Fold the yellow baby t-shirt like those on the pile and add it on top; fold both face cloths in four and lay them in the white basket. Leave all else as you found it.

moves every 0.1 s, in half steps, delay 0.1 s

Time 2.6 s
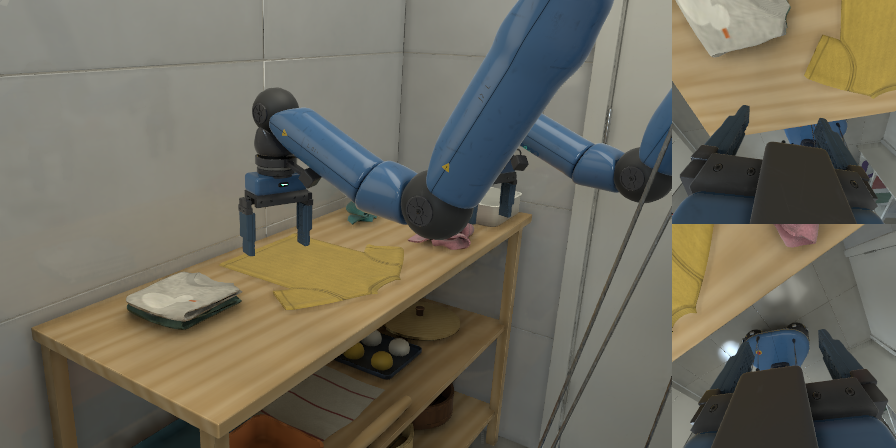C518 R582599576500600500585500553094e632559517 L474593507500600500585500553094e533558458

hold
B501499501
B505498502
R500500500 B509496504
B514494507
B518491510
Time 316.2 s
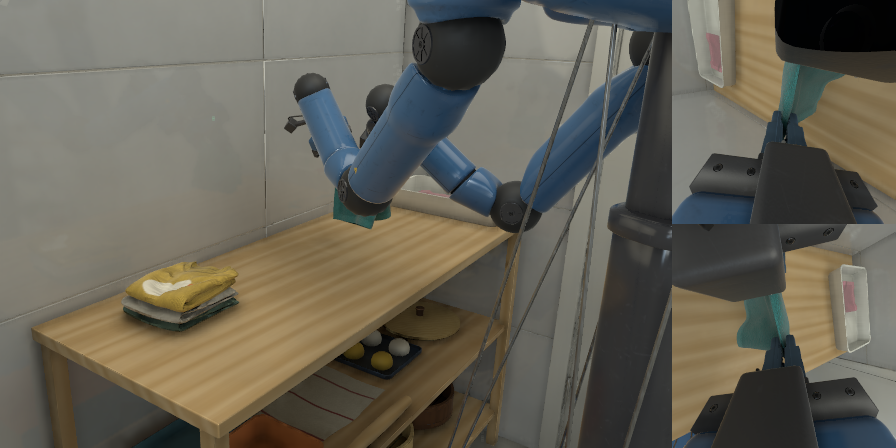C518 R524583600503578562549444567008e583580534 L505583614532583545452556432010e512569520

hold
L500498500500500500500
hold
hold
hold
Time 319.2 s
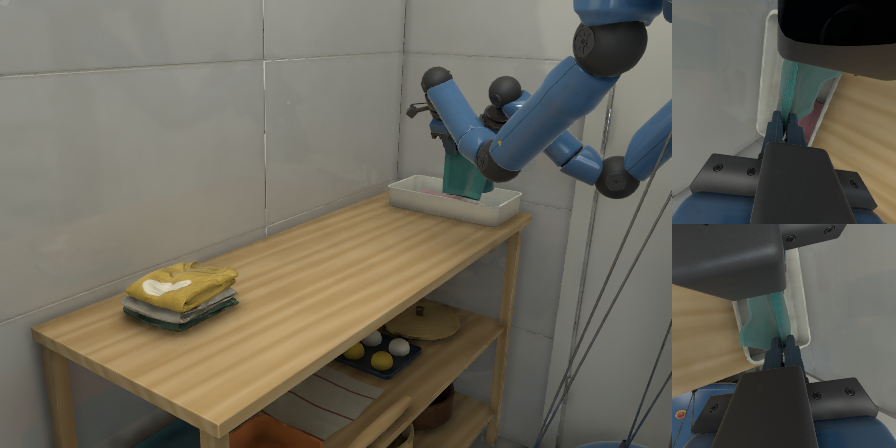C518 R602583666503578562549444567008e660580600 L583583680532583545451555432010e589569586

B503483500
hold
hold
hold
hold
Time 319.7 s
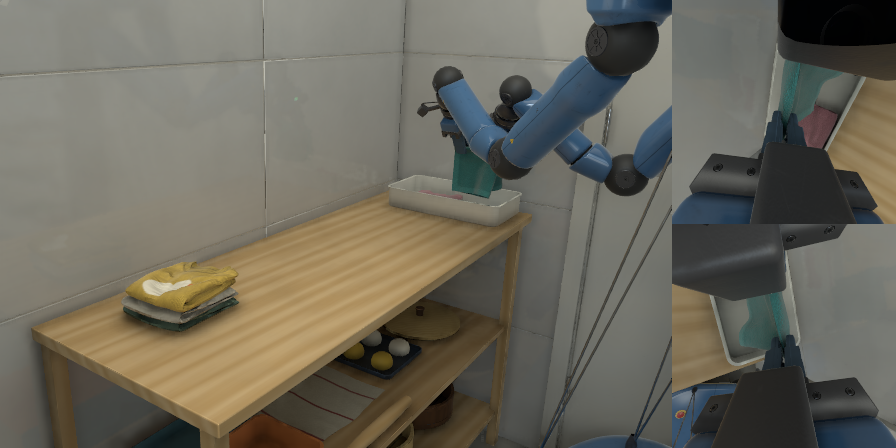C518 R608583671503578562549444567008e666580605 L589583685532583545451555432010e595569591

hold
hold
hold
hold
hold
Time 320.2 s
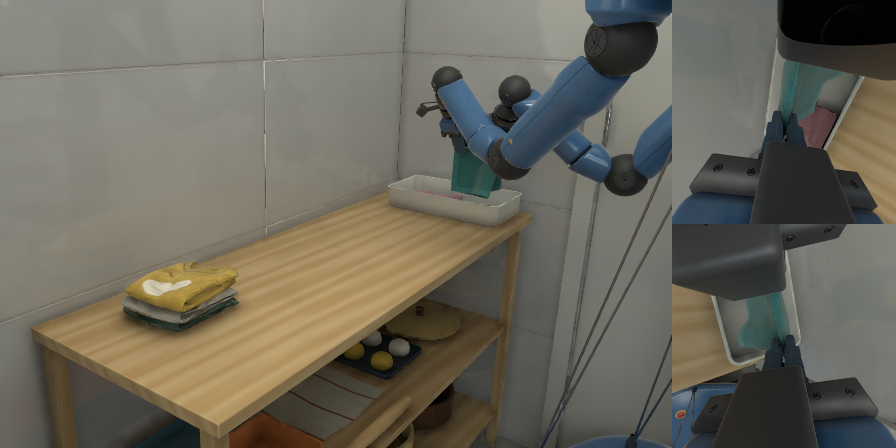C518 R608583671504578562549444567008e666580605 L589583685533583545451555432010e595569591

hold
hold
hold
hold
hold
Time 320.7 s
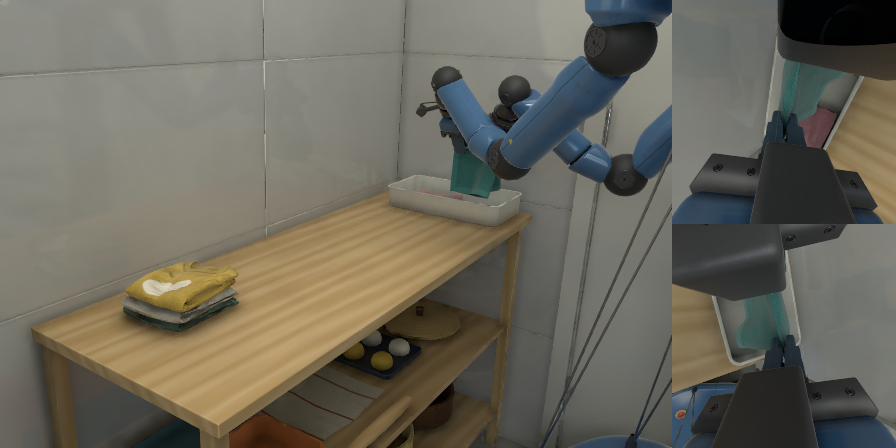C518 R608583671504578562549444567008e666580605 L588583685533583545451555432010e595569591

hold
hold
hold
hold
hold
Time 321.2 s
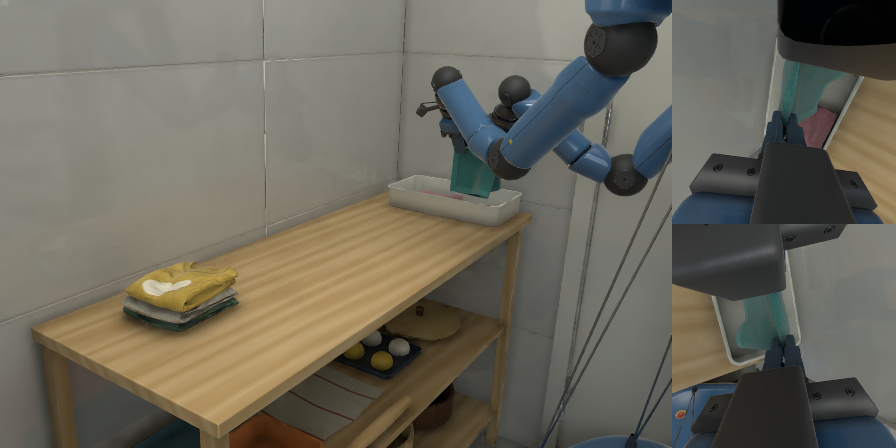C518 R608583671504578562549444567008e666580605 L588583685533583545451555432010e595569591

hold
R505506505 L503506505
R510512510502500498500 L509512508502500498500
R512516512 L512514512
R514516513502498498500 L512516512502500498500
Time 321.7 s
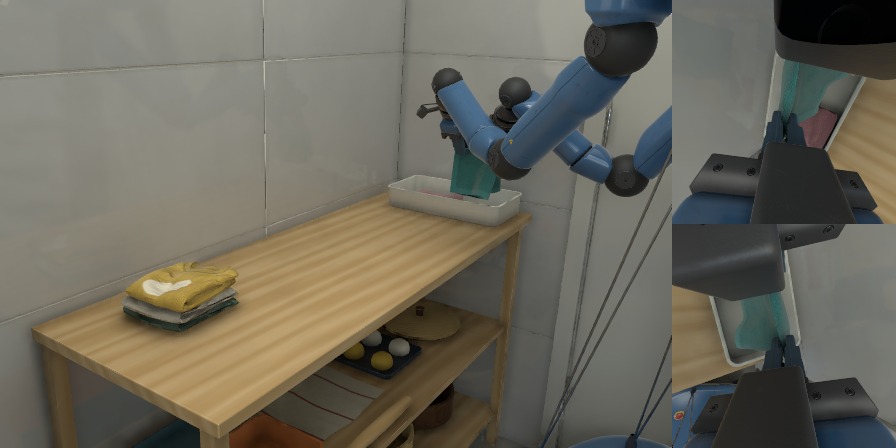C518 R609585672504578563549444567008e667581605 L589585685533583545452556433010e596569591

R515516515502498498500 L512516514504498499500
R515518515505500497500 L514518515504498499500
R517518519505500497500 L515518517504500499500
R520518522505498497500 L515518519505500497500
R522518524505498497500 L516516523507498497500
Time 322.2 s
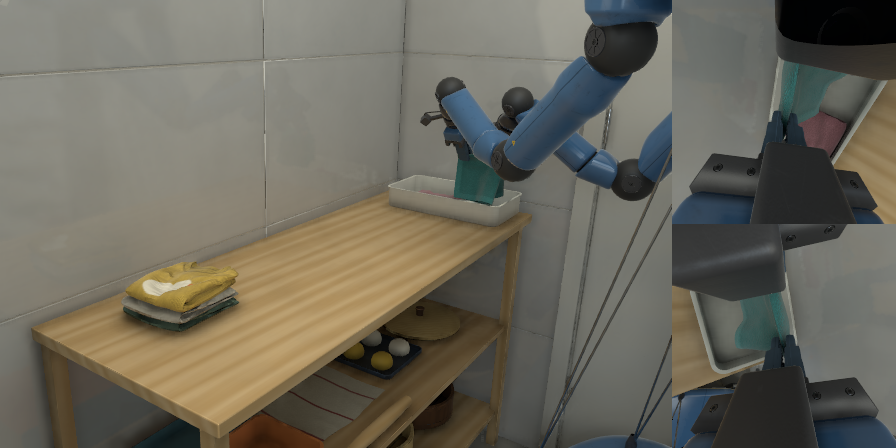C518 R613589676505576565547441566008e672583605 L593590690534581547453558434010e598570591

R523516527505500497500 L520514526507500497500
R525512529505500497500 L522512526507500495500
R527512531507500495500 L523510529507500495500
R528510534507500495500 L523510529507500497500
R525508531507500495500 L521510528507500497500
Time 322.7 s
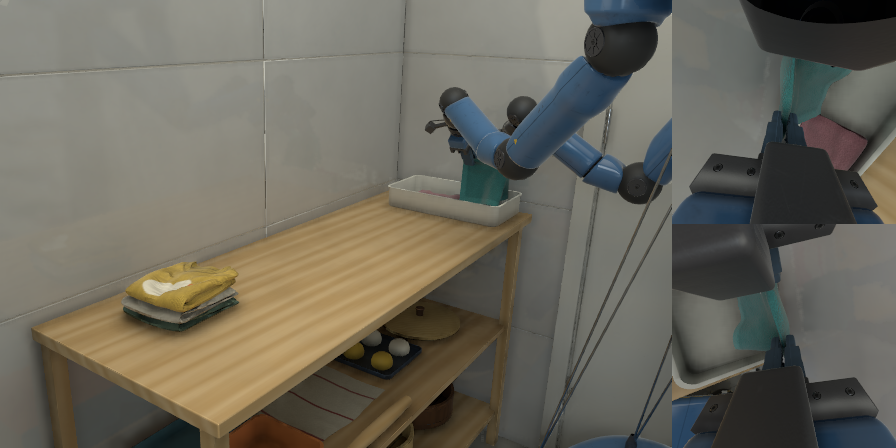C518 R619594684506573568545437563008e676585605 L599594697537577552455563437010e599569592

R522508526507500495500 L518510524507498495500
R517510519505500495500 L513508519
R512510514505500497500 L508508514505500497500
R508510510505502497500 L504508509
R507508505 L503510505504500499500
